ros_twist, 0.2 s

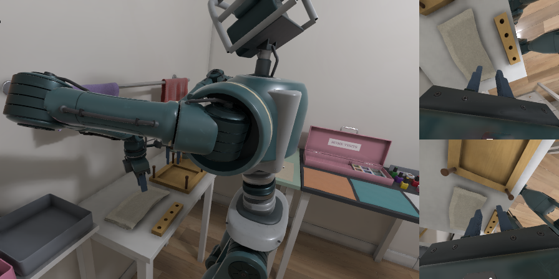R 361 -127 155, -8 12 -99, -82 -58 0, 33. L 363 74 147, -7 -13 -99, -82 57 -1, 31. Base. Camera -58 582 586, 32 -88 -36, -92 -38 10

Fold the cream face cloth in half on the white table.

right_twist: {linear: {x: -0.002, y: 0.000, z: -0.001}, angular: {x: 0.02, y: 0.00, z: 0.00}}
right_gripper: {position: 0.045}
left_twist: {linear: {x: 0.020, y: 0.015, z: 0.000}, angular: {x: 0.04, y: -0.01, z: 0.30}}
left_gripper: {position: 0.045}
cmd_vel: {linear: {x: 0.000, y: 0.000}, angular: {z: 0.00}}
